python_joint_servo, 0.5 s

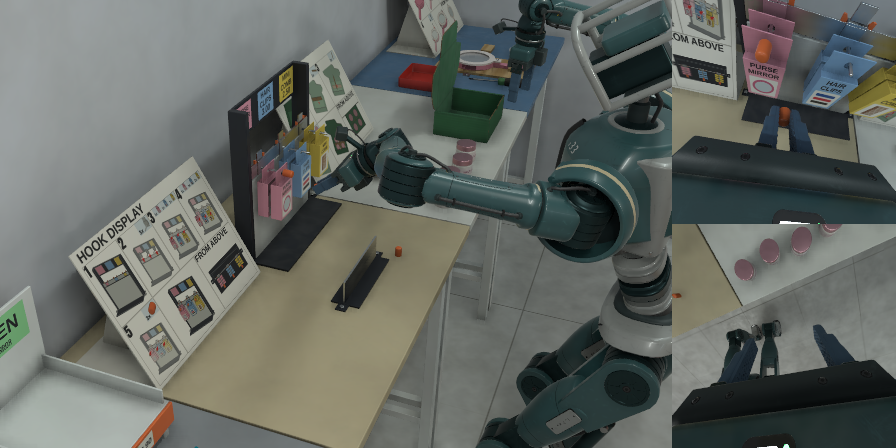R joints 140 68 -111 114 -65 104 -134, 364 -314 305, 6 0 -100, 0 -100 0, 79. L joints 105 31 -112 98 -134 67 -88, 631 154 182, 78 13 -62, 17 -99 0, 15. Torso joints 370. Base. Camera -234 1511 1056, 44 -73 -52, -85 -52 1
right.servo_j([2.438, 1.187, -1.938, 1.990, -1.141, 1.808, -2.345])
right.gripper.move(0.079)
left.servo_j([1.825, 0.546, -1.955, 1.703, -2.338, 1.162, -1.538])
left.gripper.move(0.015)
torso.move(0.370)
base.move(0.000, 0.000, 0.000)

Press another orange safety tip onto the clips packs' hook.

left.servo_j([1.780, 0.322, -1.967, 1.539, -2.658, 1.235, -1.344])
left.gripper.move(0.007)
